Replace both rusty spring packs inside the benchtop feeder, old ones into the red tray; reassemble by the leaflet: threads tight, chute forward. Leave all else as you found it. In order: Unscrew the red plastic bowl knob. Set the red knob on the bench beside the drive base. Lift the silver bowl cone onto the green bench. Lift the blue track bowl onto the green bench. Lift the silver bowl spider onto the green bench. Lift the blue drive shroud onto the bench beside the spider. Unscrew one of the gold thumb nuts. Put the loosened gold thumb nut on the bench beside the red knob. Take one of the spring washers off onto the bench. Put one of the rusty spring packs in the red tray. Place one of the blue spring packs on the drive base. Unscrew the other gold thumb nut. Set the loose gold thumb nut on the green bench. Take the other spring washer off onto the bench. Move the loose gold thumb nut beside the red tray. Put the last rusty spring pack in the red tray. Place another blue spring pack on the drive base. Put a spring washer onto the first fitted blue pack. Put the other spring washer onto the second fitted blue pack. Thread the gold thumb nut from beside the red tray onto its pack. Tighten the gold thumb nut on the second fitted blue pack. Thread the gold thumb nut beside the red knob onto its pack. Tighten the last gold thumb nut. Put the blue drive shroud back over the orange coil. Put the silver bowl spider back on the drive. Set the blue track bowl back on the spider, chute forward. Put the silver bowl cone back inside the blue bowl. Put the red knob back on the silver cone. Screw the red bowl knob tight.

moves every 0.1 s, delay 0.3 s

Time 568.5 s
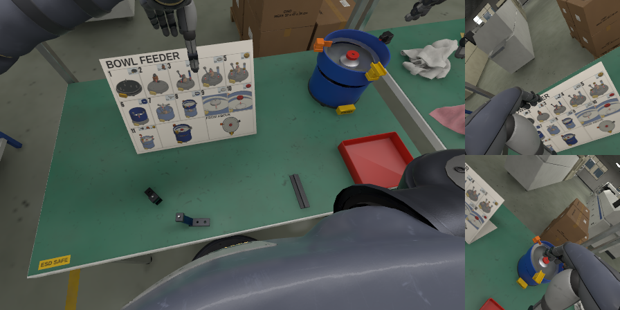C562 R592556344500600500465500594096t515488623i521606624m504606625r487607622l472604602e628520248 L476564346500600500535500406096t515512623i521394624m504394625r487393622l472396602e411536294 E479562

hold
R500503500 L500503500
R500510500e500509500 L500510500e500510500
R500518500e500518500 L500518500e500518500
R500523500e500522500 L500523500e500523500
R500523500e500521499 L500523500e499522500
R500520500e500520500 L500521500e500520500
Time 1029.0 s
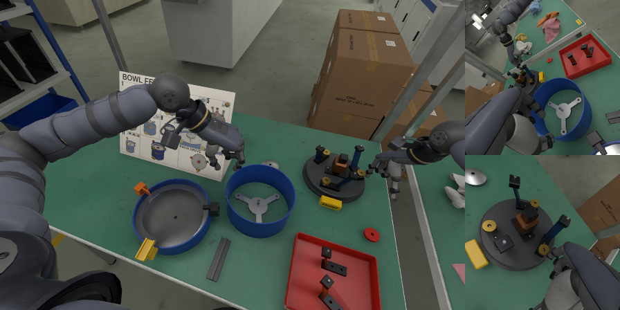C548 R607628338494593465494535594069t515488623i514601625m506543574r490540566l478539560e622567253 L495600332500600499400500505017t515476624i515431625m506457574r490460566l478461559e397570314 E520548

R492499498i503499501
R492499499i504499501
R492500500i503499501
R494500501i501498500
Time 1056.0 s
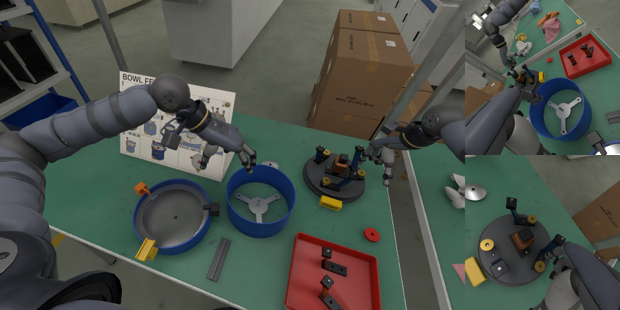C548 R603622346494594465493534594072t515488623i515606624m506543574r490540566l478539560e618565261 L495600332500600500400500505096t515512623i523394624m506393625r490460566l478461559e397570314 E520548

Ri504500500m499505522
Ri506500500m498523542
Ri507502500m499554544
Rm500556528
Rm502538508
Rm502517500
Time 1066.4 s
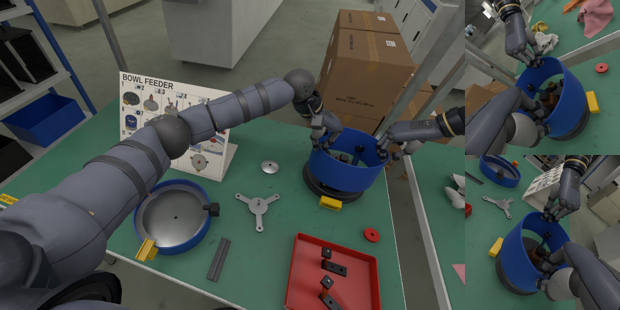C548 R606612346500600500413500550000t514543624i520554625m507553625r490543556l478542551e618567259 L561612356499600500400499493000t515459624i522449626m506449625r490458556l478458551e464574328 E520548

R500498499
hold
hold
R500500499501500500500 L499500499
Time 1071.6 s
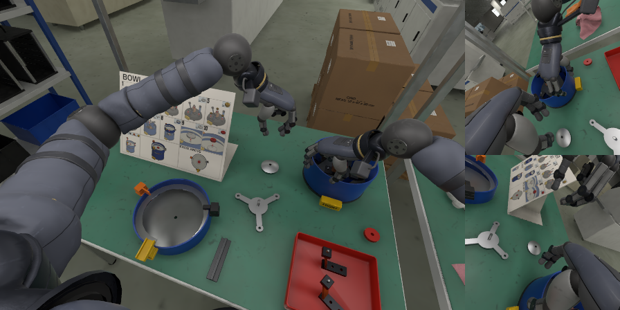C548 R552613336502600502441500580060t515509624i524585625m507584625r490540566l479539559e619570257 L519585351501600504401501485026t515474624i524433625m507433625r490460566l478461559e423566329 E520548

R448535491499512501500 L438486492498497500500
R457542492500510501500 L438486492498497501500
R472543495500506500500 L438488492498497501500
R486539497500503500500 L439489493499497500500
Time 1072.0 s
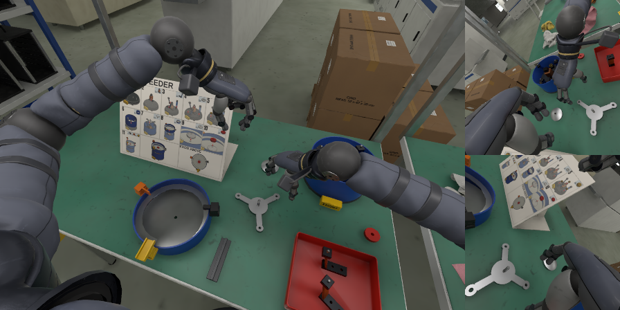C548 R527624332501600500457501590081t515498624i524595625m507595625r490540566l479539559e606580268 L493578347501600502402501481026t515474624i524433625m507433625r490460566l478461559e400561318 E520548

R495524499 L442490493499498500500
R499508499 L447492493498498500500
L458495495498498500500
L470498497499498501500
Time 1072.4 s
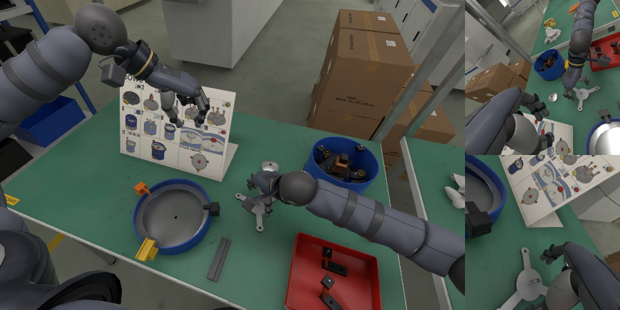C548 R519639331500600499463501593082t515498624i524595625m507595625r490540566l479539559e598590268 L467573344501600501403501476026t515474624i524433625m507433625r490460566l478461559e381555301 E520548

L484500499
hold
hold
L501500500500500500500
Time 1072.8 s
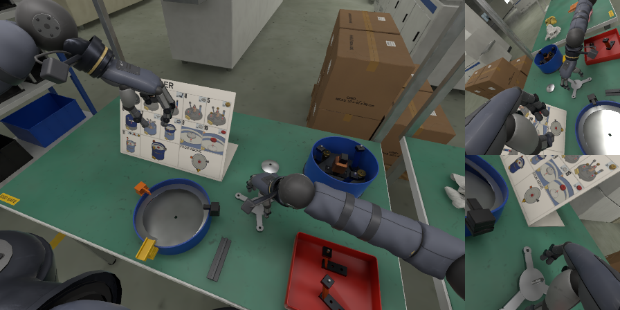C548 R519639331500600500463500593082t515498624i524595625m507595625r490540566l479539559e598590268 L453572343500600500403500474026t515474624i524433625m507433625r490460566l478461559e374549289 E520548

hold
R500501500
R500509500
R501517500e498504497
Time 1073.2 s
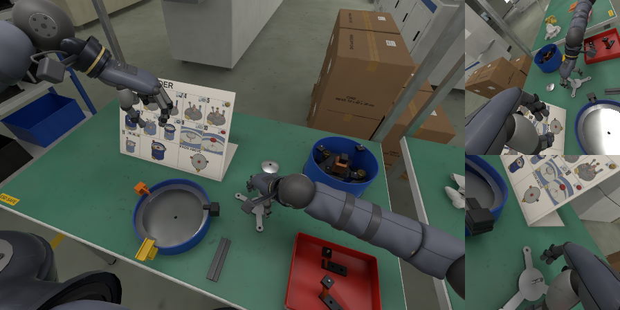C548 R519639331500600500463500593082t515498624i524595625m507595625r490540566l479539559e598590268 L453572343500600500403500474026t515474624i524433625m507433625r490460566l478461559e373549289 E520548

R501517500
R500513500
hold
hold
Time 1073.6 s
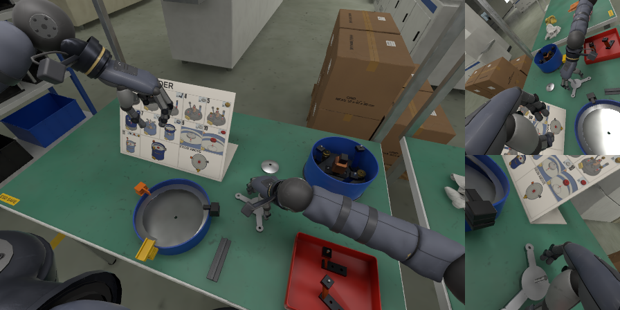C548 R519645331500600500463501593082t515498624i524595625m507595625r490540566l479539559e597592267 L453572343500600500403500474026t515474624i524433625m507433625r490460566l478461559e373549289 E520548

R500501499
Rt500506500i500494500m500495500
R500501500
Rt500506500i500494500
Rt500506500i500494500m500495500
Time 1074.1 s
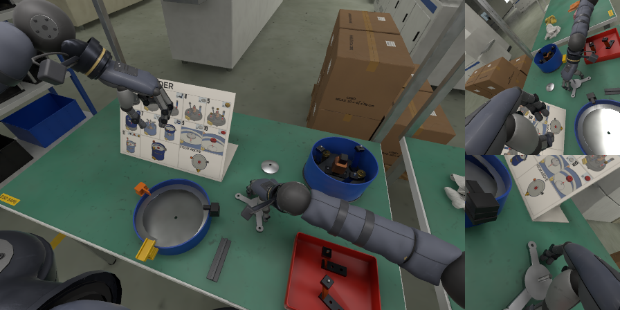C548 R519646331500600500463500593080t515499624i524594625m506595625r490540566l479539559e597593266 L453572343500600500403500474026t515474624i524433625m507433625r490460566l478461559e373549289 E520548

Rt500506500i500494500m500495500
Rt500506500i500494500m500495500
Rt501505500i500494500m500495500
Rt501505500i500494500m500495500
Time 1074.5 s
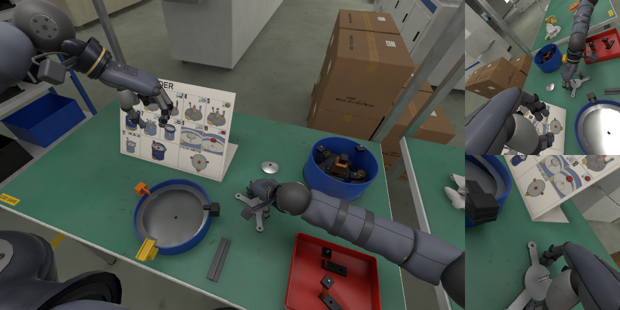C548 R519646331500600500463500593066t514507624i524586625m506589625r490540566l479539559e597593266 L453572343500600500403500474026t515474624i524433625m507433625r490460566l478461559e373549289 E520548

Rt501505500i500495500m500495500
Rt501500500i500499500m500495500
hold
Rt500502500m500500501
